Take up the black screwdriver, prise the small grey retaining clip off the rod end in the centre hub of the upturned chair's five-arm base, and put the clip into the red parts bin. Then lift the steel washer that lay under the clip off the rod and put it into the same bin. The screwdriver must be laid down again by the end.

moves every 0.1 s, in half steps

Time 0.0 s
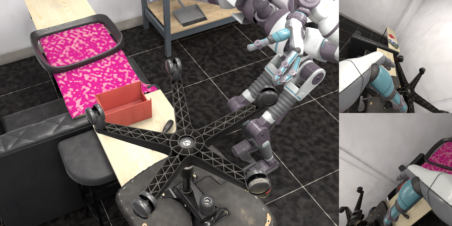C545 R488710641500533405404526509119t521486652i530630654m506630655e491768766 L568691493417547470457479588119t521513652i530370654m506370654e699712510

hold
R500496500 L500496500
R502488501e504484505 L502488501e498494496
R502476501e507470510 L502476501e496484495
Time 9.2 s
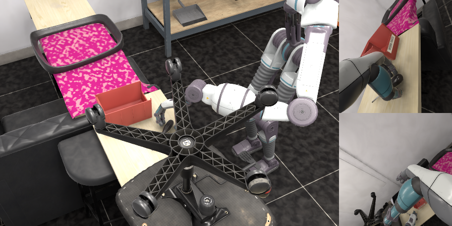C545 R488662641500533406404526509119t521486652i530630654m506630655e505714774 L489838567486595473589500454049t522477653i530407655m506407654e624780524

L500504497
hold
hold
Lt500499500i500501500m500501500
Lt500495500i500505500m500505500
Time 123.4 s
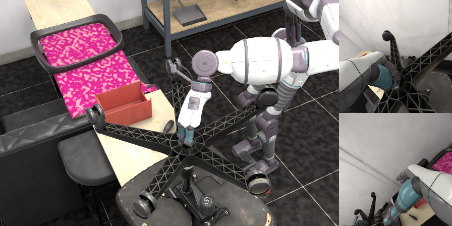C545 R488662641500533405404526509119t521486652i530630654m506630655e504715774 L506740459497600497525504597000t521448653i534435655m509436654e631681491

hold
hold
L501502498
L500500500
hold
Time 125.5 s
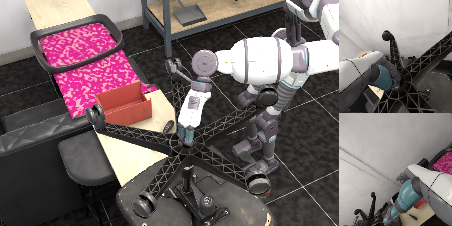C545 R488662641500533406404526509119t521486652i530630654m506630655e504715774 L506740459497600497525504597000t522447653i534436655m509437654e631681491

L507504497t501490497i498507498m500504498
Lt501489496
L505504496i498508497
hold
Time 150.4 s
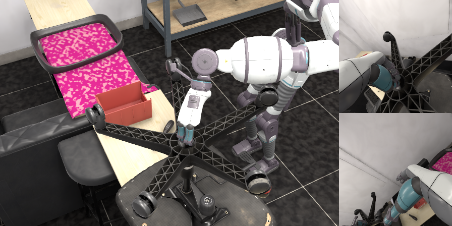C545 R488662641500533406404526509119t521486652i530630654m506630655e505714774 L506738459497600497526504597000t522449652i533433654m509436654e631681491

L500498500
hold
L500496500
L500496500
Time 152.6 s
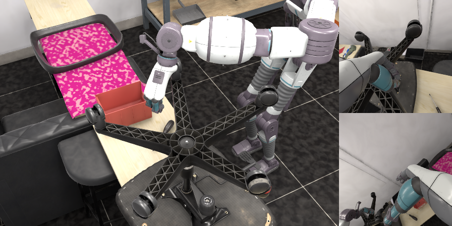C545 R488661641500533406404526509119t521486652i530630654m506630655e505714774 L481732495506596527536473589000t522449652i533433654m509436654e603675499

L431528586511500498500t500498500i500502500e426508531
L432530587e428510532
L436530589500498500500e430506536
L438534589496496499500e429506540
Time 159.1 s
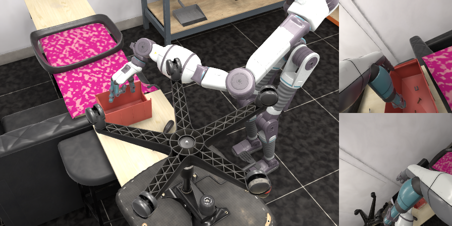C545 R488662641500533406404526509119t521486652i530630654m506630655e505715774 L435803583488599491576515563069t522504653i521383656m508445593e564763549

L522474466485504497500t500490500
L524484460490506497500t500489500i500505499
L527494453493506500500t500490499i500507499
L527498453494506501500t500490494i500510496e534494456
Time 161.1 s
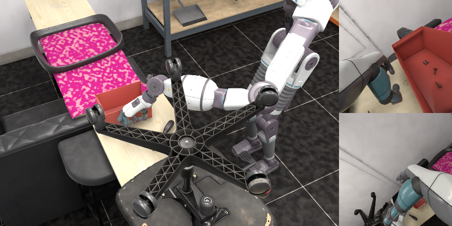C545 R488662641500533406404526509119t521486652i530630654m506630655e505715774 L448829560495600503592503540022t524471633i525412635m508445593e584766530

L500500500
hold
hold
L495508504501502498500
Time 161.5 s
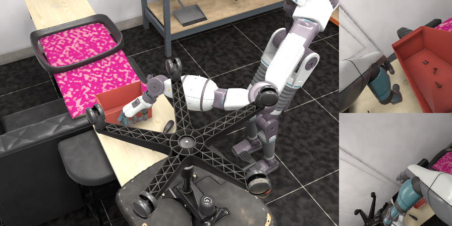C545 R488662641500533406404526509119t521486652i530630654m506630655e505715774 L448829560495600504592503540022t524471633i525412635m508445593e584766531

L490520507503502500500
L486532512503500500500
L485540517
L488540516
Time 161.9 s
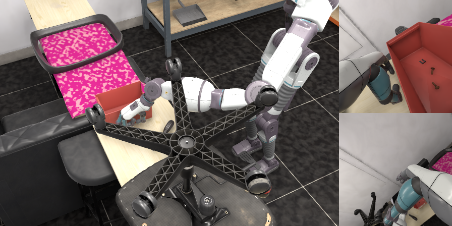C545 R488662641500533406404526509119t521486652i530630654m506630655e504715774 L445836563496600505592501540022t524471633i525412635m508445593e582768534

L492538511
L498532503
L499526502
L500520503
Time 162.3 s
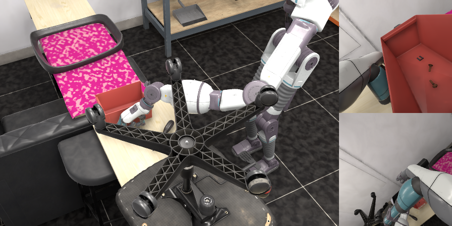C545 R488662641500533406404526509119t521486652i530630654m506630655e505715774 L444842564496600505592502540022t524471633i525412635m508445593e581771538

L500514500e497500500
L501508498
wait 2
L500500500
hold
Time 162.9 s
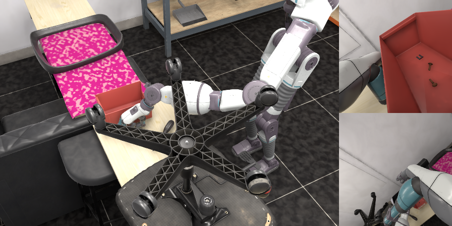C545 R488662641500533406404526509119t521486652i530630654m506630655e504715774 L444844564496600505592502540022t524471633i525412635m508445593e581771538

L500502500
L500504500
L500506500
hold
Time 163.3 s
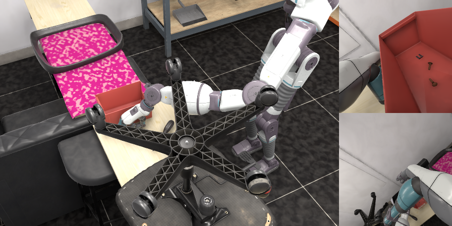C545 R488662641500533406404526509119t521486652i530630654m506630655e504715774 L444845564496600505592502540022t524471633i525412635m508445593e581771538

L500502500
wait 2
L500504500t500498500i500502500
Lt500495500i500505500
hold
Li500504500
Li500504500
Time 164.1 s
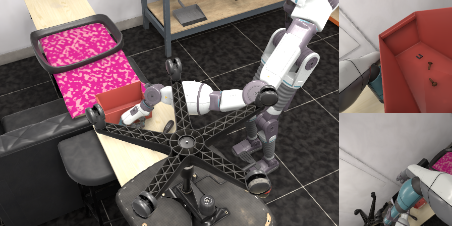C545 R488662641500533406404526509119t521486652i530630654m506630655e504715774 L444845564496600505592502540015t524467633i526417635m508445593e581771538

Li500504500
Lt500498501i500504501
Lt500497501i500504501
Lt500496500i500504500
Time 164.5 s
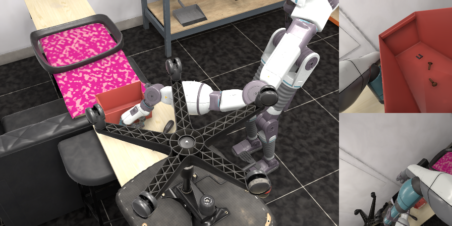C545 R488662641500533406404526509119t521486652i530630654m506630655e504715774 L444845564496600505592502540011t524465633i526421635m508445593e581771538

Li501505500
Lt500497500i501505500
L500498500t500497500i500505500
L500490500t500502500i499500500
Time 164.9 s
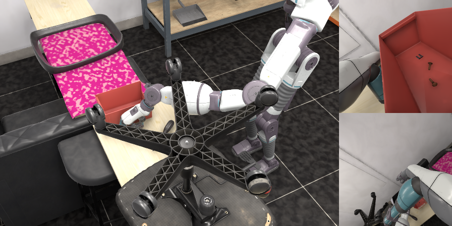C545 R488662641500533406404526509119t521486652i530630654m506630655e504715774 L444845564496600505592502540006t524462633i527426635m508445593e581771538

L500484500t500500499i500502499m500500498
L498480499t501498498i501502498m500501496
L500482500t501496499i501504499
L500480500m500500496
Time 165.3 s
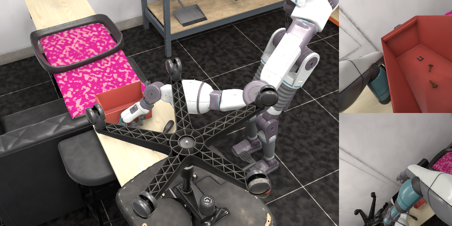C545 R488662641500533406404526509119t521486652i530630654m506630655e504715774 L444841564496600505592502540003t525461632i527428634m508446590e581770537

L501476498t500498501i500501501m500500503
L502470494t499496501i500503501
L506466492t499496501i500504501
L507460490t499495500i500504500
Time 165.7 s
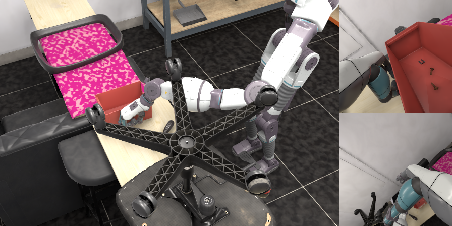C545 R488662641500533406404526509119t521486652i530630654m506630655e504715774 L445836563496600505592502540000t524458633i528431635m508446592e582768535

L508460489t500495500i500503500e506480477
L507462490t500496500
L503476492t500496500
Lt500496500
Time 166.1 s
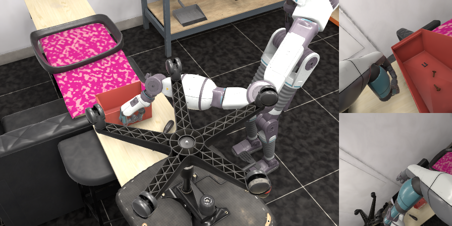C545 R488661641500533406404526509119t521486652i530630654m506630655e505715774 L446828561495600505592502540000t524452633i528434636m508446593e583765531

Lt500499499i500502499
L500500500t501499499i501503499m500500497
Lm500500496
Lm500500496
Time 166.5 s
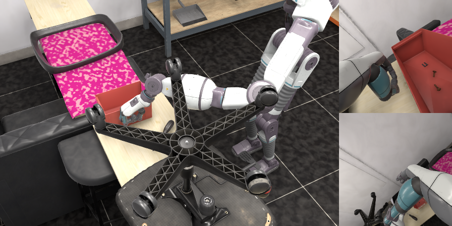C545 R488662641500533406404526509119t521486652i530630654m506630655e504715774 L446828561496600505592502540000t524452633i528435636m508446590e583765531

Li500502499m500500497
L502500501m500500497
hold
Lt500498499m500499498
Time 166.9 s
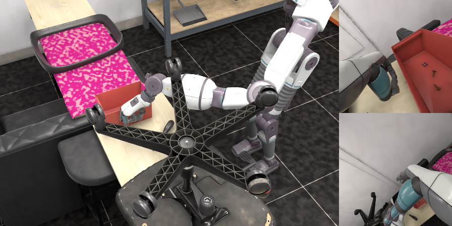C545 R488662641500533406404526509119t521486652i530630654m506630655e504715774 L447828561496600505592502540000t524452633i528435636m508446587e583765531

hold
hold
L498510503t500500499i500500499m500500501
L494524508501500498500t500505501i499493500m500500503
L493536513t500511502i498486500m500501506
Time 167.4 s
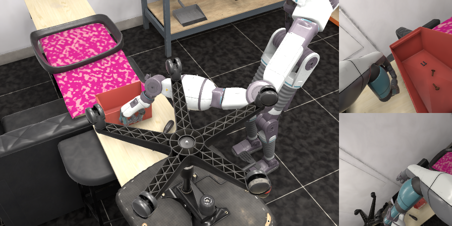C545 R488662641500533406404526509119t521486652i530630654m506630655e505715774 L446831562497600506592501540000t524454633i527431635m508445587e582766532

L491540513t500512500i498485500m500500506
L492542511m500501504
L496542509m500500502
L500536503t500502500
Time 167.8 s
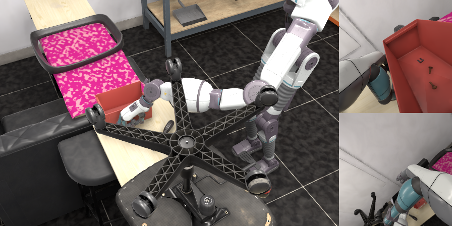C545 R488662641500533406404526509119t521486652i530630654m506630655e504715774 L445838564497600506592501540011t524464633i526419635m508446593e581769537

L500530503
L500522500e498502503
L500518500
L500512497
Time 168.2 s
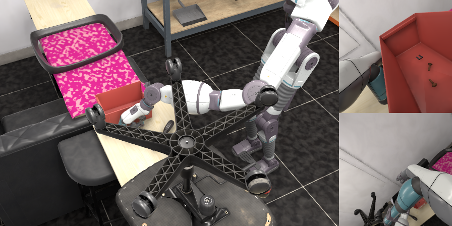C545 R488662641500533406404526509119t521486652i530630654m506630655e504715774 L445844564497600505592501540012t524465633i526419635m508446593e580770538

L500512500
hold
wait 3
Lt500498500i500501500
L502504501499500502500t500495500i500505500
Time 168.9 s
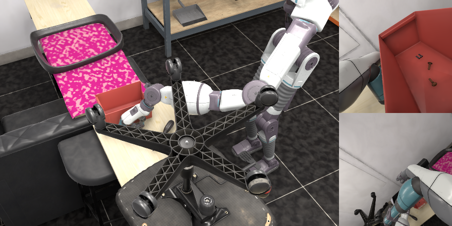C545 R488662641500533406404526509119t521486652i530630654m506630655e504715774 L445845564496600505592501540012t524465633i526419635m508446593e580771538

hold
L500504500
Li500504501
Li500504501
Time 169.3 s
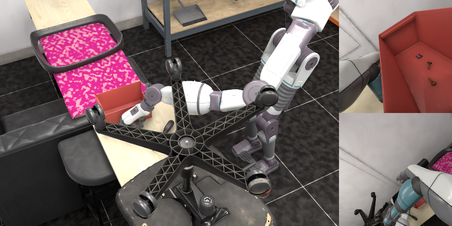C545 R488662641500533406404526509119t521486652i530630654m506630655e504715774 L445845564496600505592502540005t524461633i526424635m508446593e581771538

Lt500503500i500499500
Lt500501499i500501499m500500498
Lt500499499i500502499m500501496
Lt501497499i501504499
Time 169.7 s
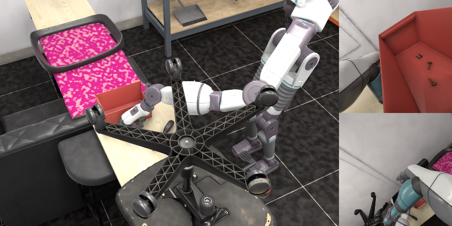C545 R488662641500533406404526509119t521486652i530630654m506630655e504715774 L444845564496600505592502540006t524462632i527425634m508446591e581771538

Lm500500496
Lm500500496
Lm500500496
Lm500500496
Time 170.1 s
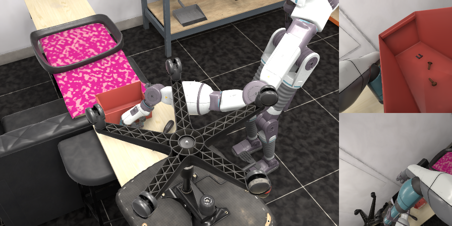C545 R488662641500533406404526509119t521486652i530630654m506630655e504715774 L445845564496600505592502540005t524462632i527425635m508446586e581771538

hold
Lm500499497
hold
hold
L500498500
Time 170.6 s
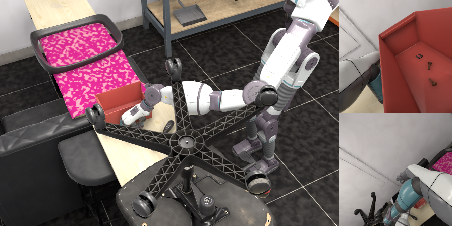C545 R488662641500533406404526509119t521486652i530630654m506630655e504715774 L445845564496600505592502540006t524462632i527425635m509445582e581771538

L500494500
L500488500
L500484500
L500482500t500498500m500499500
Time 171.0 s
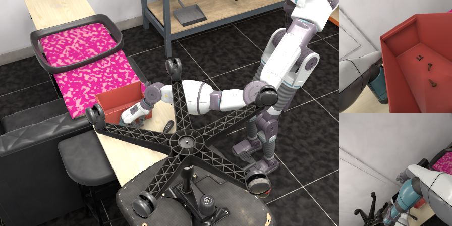C545 R488662641500533406404526509119t521486652i530630654m506630655e504715774 L445843564496600505592502540006t525462633i527425635m509445582e581771538

L500480500i500502500m500500501
L500476500m500500502
L502472497m500500503
L503466492i500503499
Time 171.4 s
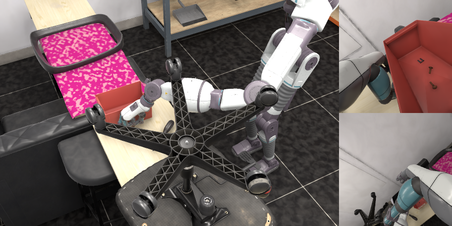C545 R488662641500533406404526509119t521486652i530630654m506630655e504715774 L445837564496600505592502540006t524462633i527425636m508445584e581769536

L505462489
L508462489e505480479
L510466490
L505478494
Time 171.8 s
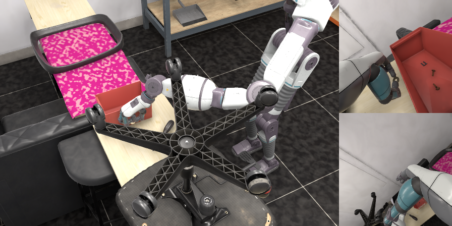C545 R488661641500533405404526509119t521486652i530630654m506630655e505714774 L446829561495600505592502540006t524462633i527426636m508445585e583766532

L501494498
hold
hold
hold
hold
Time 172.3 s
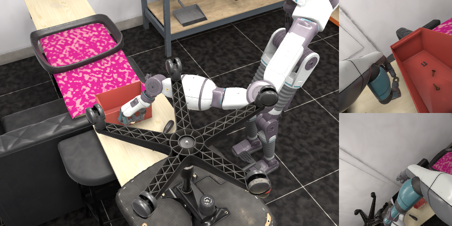C545 R488662641500533406404526509119t521486652i530630654m506630655e505714774 L446829561496600505592502540006t524462633i527426636m508445585e583766532

L503484500496498502500
L503468500492494504500
L503448500487490508500
L502436504483488510500
